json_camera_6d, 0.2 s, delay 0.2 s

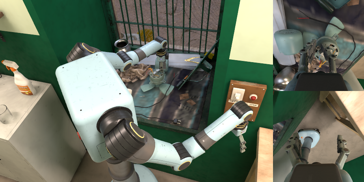R 456 235 1201, 12 67 73, 43 63 -65, 104. L 179 -151 1758, 13 66 74, -17 75 -64, 16. Camera 1342, -12 -67 -73
{"right": {"position": [0.456, 0.235, 1.201], "rotation": [0.897, -0.391, 0.207, 0.425, 0.632, -0.648], "gripper": 0.104}, "left": {"position": [0.179, -0.151, 1.758], "rotation": [0.976, 0.046, -0.211, -0.174, 0.747, -0.642], "gripper": 0.016}}

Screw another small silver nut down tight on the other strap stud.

{"right": {"position": [0.456, 0.235, 1.201], "rotation": [0.897, -0.391, 0.207, 0.425, 0.632, -0.648], "gripper": 0.104}, "left": {"position": [0.178, -0.155, 1.763], "rotation": [0.877, -0.421, 0.233, 0.465, 0.614, -0.638], "gripper": 0.016}}
